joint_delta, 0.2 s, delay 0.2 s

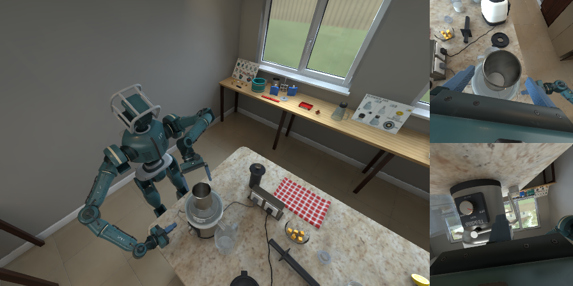R joints 75 53 -102 73 -9 64 -111, 503 -189 118, 0 96 -29, -100 0 0, 0. L joints 122 18 -96 88 -94 68 -125, 561 -16 409, 65 -23 -73, -34 -94 0, 110. Torso joints 498. Base. Camera 973 -314 1161, -51 51 -69, 73 68 -3

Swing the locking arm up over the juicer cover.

R500500500500500500500500 L516511510514515518501500 B500500500
